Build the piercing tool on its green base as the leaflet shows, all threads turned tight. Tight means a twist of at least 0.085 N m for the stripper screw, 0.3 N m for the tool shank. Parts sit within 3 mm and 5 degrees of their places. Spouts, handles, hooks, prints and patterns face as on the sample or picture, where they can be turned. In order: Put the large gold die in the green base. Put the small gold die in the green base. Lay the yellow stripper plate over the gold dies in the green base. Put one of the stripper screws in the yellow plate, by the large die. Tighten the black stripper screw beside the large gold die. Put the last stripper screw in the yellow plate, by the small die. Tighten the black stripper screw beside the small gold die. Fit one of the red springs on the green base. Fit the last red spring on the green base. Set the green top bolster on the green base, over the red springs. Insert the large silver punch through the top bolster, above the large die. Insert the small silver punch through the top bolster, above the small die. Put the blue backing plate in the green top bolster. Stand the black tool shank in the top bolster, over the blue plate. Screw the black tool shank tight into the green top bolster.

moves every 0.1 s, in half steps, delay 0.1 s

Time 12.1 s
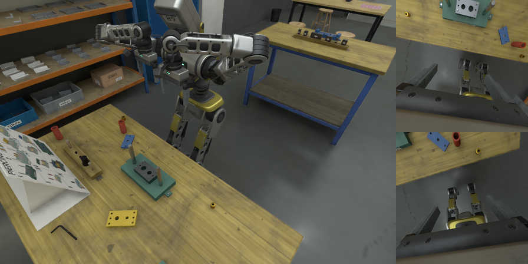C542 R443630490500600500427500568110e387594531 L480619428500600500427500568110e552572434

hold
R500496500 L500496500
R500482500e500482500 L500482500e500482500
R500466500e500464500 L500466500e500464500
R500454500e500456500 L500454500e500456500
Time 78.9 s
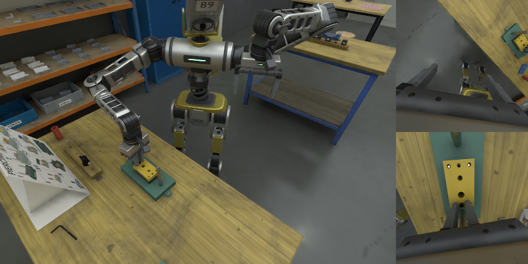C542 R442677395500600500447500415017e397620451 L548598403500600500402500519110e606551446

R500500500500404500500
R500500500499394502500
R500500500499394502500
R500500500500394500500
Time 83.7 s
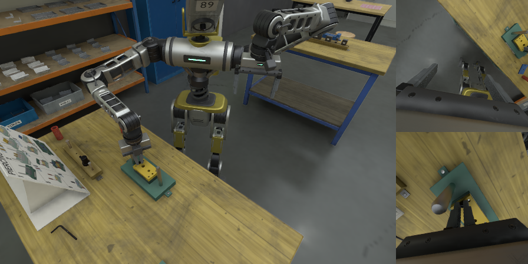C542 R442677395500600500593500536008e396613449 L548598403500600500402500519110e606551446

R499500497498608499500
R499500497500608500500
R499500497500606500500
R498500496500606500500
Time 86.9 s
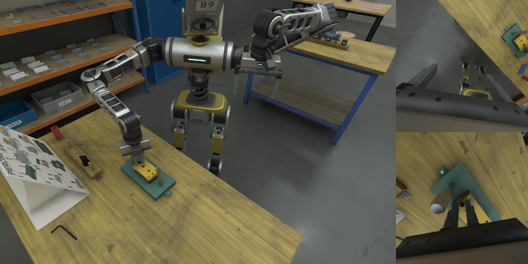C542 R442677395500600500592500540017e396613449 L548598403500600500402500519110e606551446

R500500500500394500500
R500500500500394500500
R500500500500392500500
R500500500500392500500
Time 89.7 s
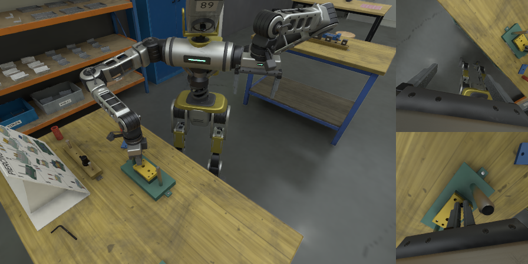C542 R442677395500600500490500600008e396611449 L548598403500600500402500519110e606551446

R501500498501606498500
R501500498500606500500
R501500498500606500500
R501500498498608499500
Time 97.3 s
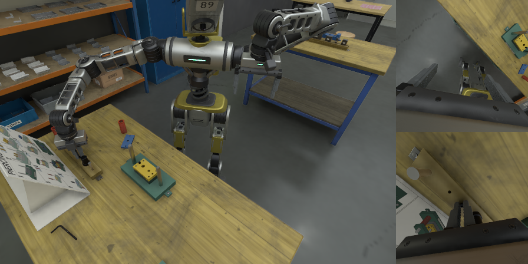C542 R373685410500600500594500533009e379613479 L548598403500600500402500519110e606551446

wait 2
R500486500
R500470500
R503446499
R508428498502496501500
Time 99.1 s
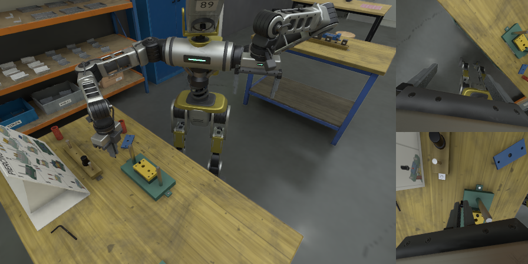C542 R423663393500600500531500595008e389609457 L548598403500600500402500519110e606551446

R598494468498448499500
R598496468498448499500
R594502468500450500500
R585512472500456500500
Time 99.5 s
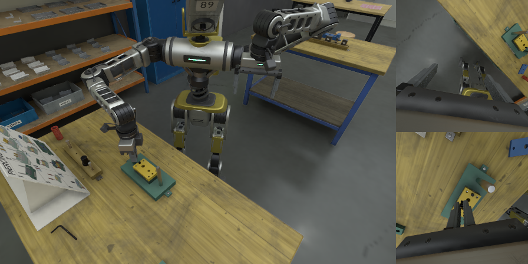C542 R444662386500600500491500600008e401610444 L548598403500600500402500519110e606551446

R558528481500470500500
R528540491500484500500
R509536496
R501526498
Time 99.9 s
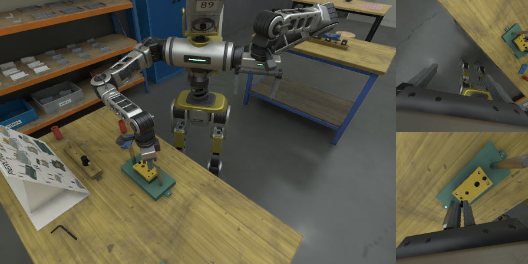C542 R457666382499600500468500595008e411612437 L548598403500600500402500519110e606551446

R500514500
hold
hold
hold
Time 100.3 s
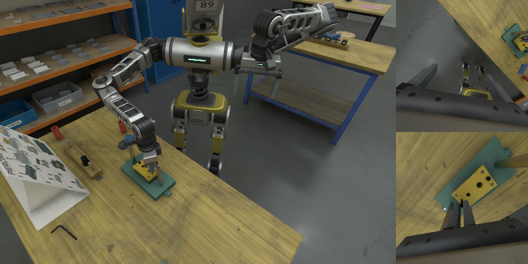C542 R458671382499600500467500595008e412614437 L548598403500600500402500519110e606551446

hold
R500504500
R498510499498500499500
R498516499
R500520500
R500520500
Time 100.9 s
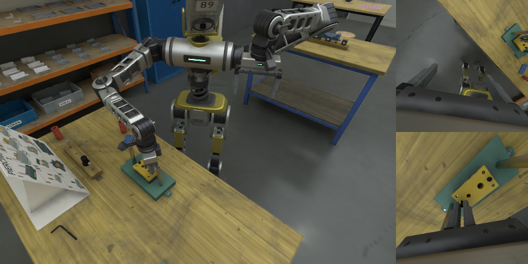C542 R458673382500600499467501595008e411615437 L548598403500600500402500519110e606551446

R500516500
R500510500
hold
hold
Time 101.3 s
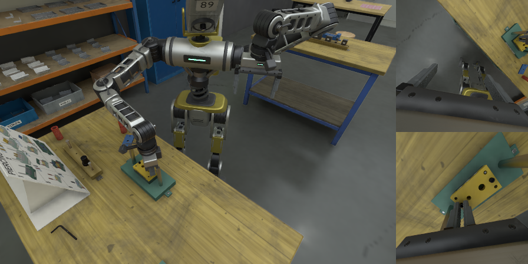C542 R458676382500600500467500595008e412616437 L548598403500600500402500519110e606551446

R500504500500544500500
R500504500500590500500
R501504498500606500500
R499504497498608499500
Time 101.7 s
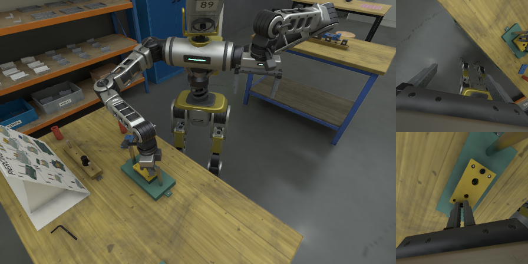C542 R458676382500600500509500600008e412617437 L548598403500600500402500519110e606551446

R499504497498608499500
R499504497500608500500
R499504497500608500500
R499504497498608499500
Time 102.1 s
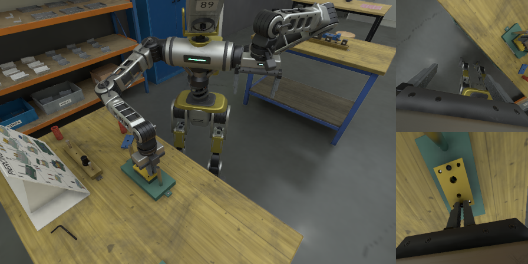C542 R458676382500600500578500563008e413619438 L548597403500600500402500519110e606551446

R499504497498608499500
R499504497500608500500
R499504497500608500500
R499504497498608499500
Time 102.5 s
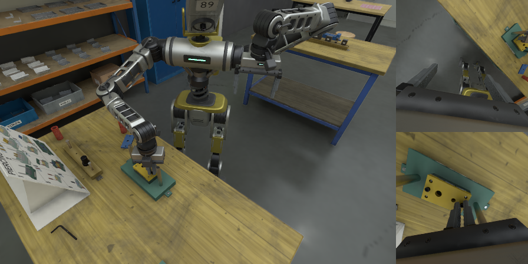C542 R458676382500600500599500487008e413621438 L548597403500600500402500519110e606551446

R499504497498608499500
R499504497500608500500
R498504499500608500500
R498504499498608499500
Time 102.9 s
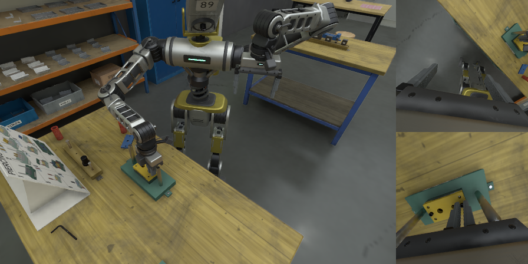C542 R458676382500600500560500420008e414624438 L548597403500600500402500519110e606551446

R498504499500608500500
R498504499500608500500
R498504499500608500500
R498504499500602500500
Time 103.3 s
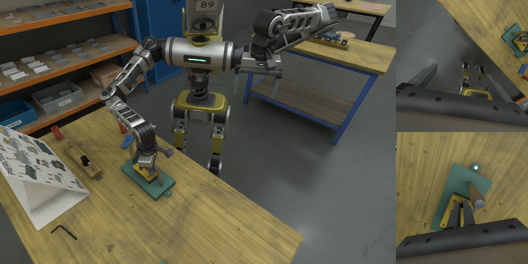C542 R458676382500600500484500401008e415627439 L548598403500600500402500519110e606551446

R498504499500564500500
R498504499500524500500
hold
hold
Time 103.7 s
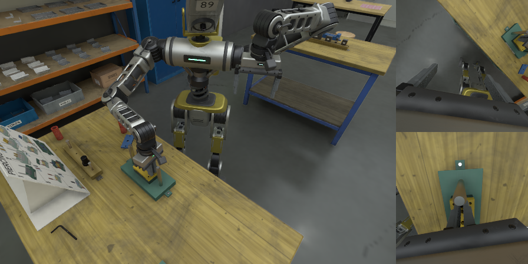C542 R458677382500600500448500415008e416629440 L548598403500600500402500519110e606551446

R498504499500500500510
R498504499500500500509
R498500499500494500500
R500498500500456500500
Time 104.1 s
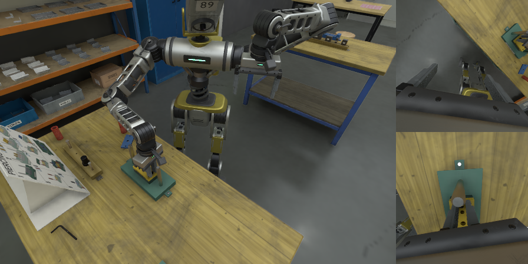C542 R457677382500600500448500414017e416629440 L548598402500600500402500519110e606551446

R500498500500418500500
R500500500500400500500
R500500500500396500500
R500500500500396500500
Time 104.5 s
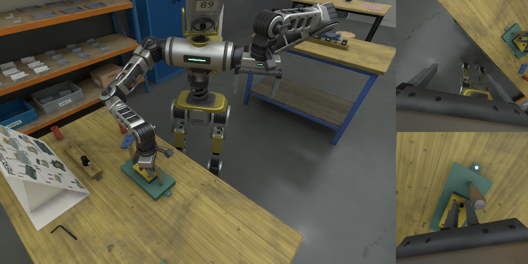C542 R457677382500600500496500400017e415627439 L548598403500600500402500519110e606551446

R500500500498396499500
R500500500498396499500
R500498500500398500500
R500500500500398500500
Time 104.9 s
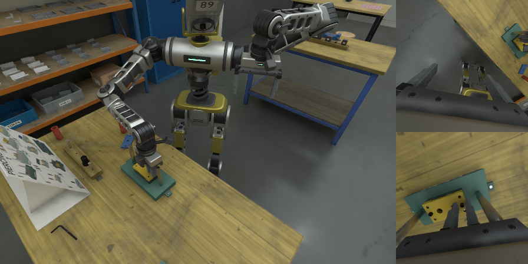C542 R457677382500600500575500434017e413624439 L548598403500600500402500519110e606551446

R500500500500396500500
R500500500500396500500
R500500500500396500500
R500500500500396500500
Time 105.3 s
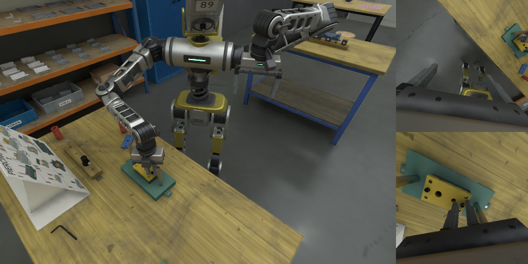C542 R457677382500600500600500505017e413621438 L548598403500600500402500519110e606551446

R501498498500396500500
R500500500500396500500
R500500500498396499500
R500500500500396500500
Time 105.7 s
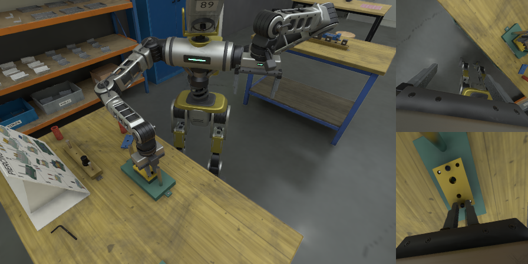C542 R457677382500600500567500575017e412618437 L548598403500600500402500519110e606551446

R500500500500398500500
R502500501500398500500
R500500500500396500500
R500500500500396500500
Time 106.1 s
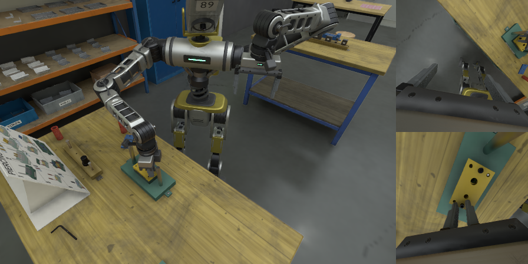C542 R458677382500600500505500600017e412616437 L548598403500600500402500519110e606551446

R500500500500396500500
R500500500500396500500
R500500500500396500500
R500500500500396500500
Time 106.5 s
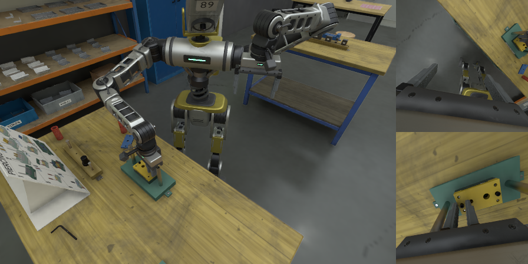C542 R458677382500600500426500567017e412615437 L548598403500600500402500519110e606551446

R500500500500396500500
R500500500500396500500
R500500500500404500500
R500500500500440500500
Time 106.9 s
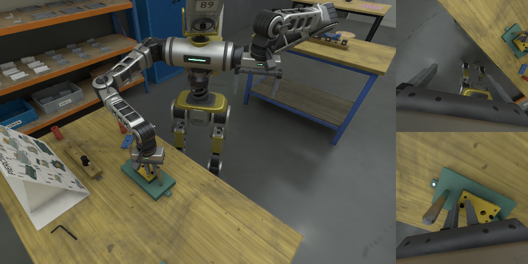C542 R458677382500600500400500505017e412613437 L548598403500600500402500519110e606551446

hold
hold
R500500500500500500483
hold
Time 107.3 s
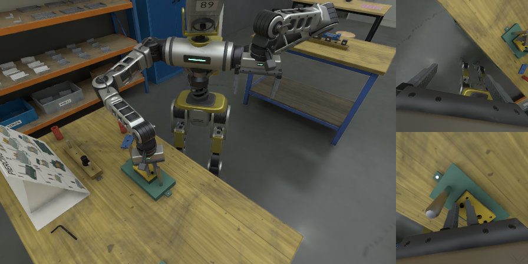C542 R458677382500600500402500479017e412613436 L548598403500600500402500519110e606551446

hold
hold
R498500499500508500500
R498500499500544500500
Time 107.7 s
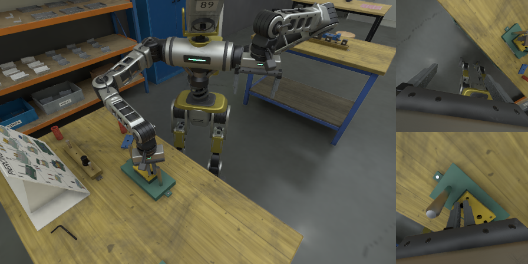C542 R458677382500600500402500478009e412613436 L548598403500600500402500519110e606551446

R498500499500584500500
R498500499500602500500
R498500499500604500500
R498500499500606500500
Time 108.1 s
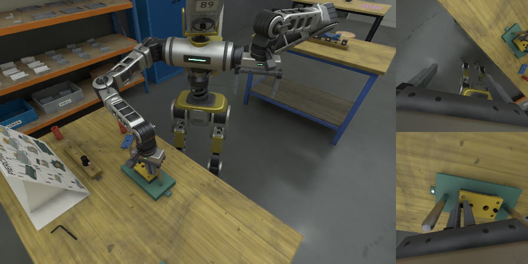C542 R458677382500600500405500530009e412614437 L548598403500600500402500519110e606551446

R498500499500606500500
R498500499500604500500
R498500499500604500500
R498500499500606500500
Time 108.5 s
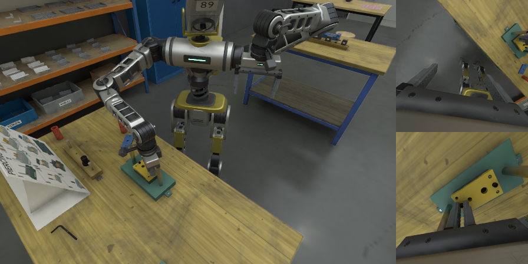C542 R458677382500600500463500593009e412615437 L548598403500600500402500519110e606551446

R498500499500606500500
R498500499500606500500
R498500499500606500500
R499500497500604500500
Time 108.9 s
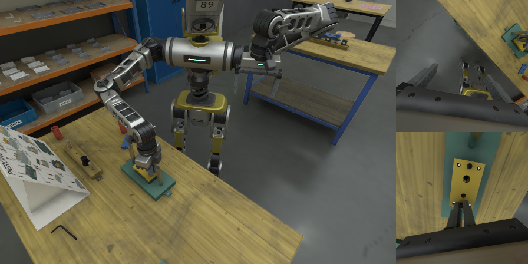C542 R458677382500600500532500595009e412617437 L548598403500600500402500519110e606551446

R499500497500604500500
R498500499500606500500
R498500499500606500500
R498500499500606500500
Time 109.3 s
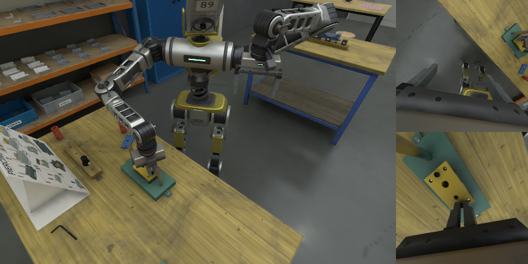C542 R458677382500600500590500544009e412619438 L548598403500600500402500519110e606551446

R499500497500604500500
R499500497500604500500
R498498499498606499500
R498498499498606499500
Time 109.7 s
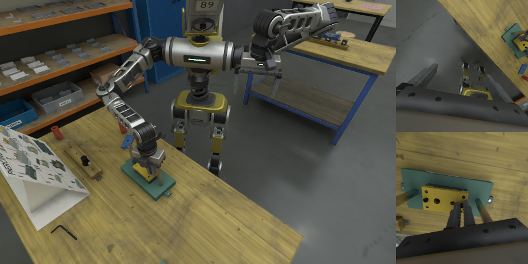C542 R458677382500600500591500458009e413621438 L548598403500600500402500519110e606551446

R498500499500606500500
R498498499500606500500
R498498499500604500500
R498498499500604500500e507520504
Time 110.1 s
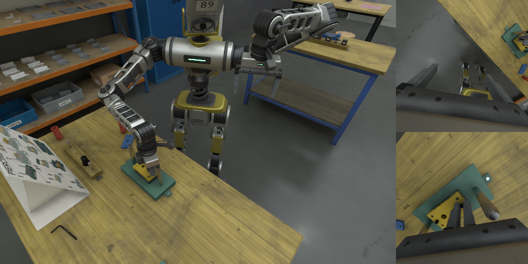C542 R458677382500600500534500406009e414624439 L548598403500600500402500519110e606551446

R498500499500606500500
R498498499500606500500
R498498499500598500500
R498498499500562500500
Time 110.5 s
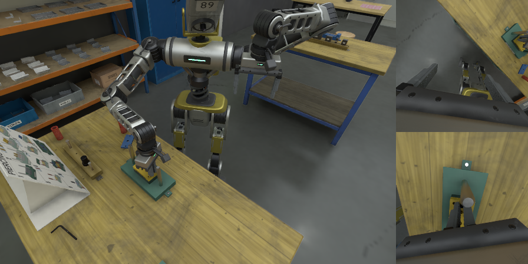C542 R458677382500600500457500410009e415628439 L548598403500600500402500519110e606551446

hold
hold
hold
R498498499500500500510
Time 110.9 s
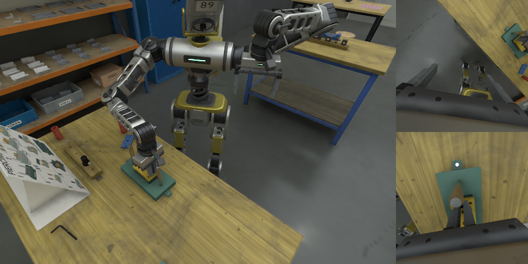C542 R458677382500600500441500419009e416629440 L548598403500600500402500519110e606551446

R498498499500500500509
R500500500
hold
R502500501500474500500
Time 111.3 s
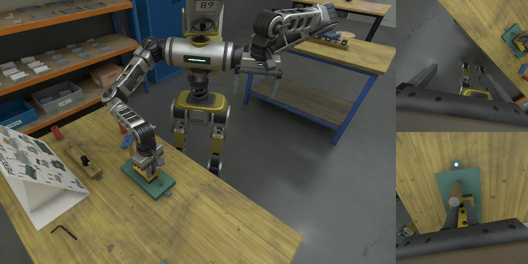C542 R457677381500600500441500419018e416629440 L548598403500600500402500519110e605551446

R502500501500432500500
R500500500500404500500
R500500500500396500500
R500500500500396500500
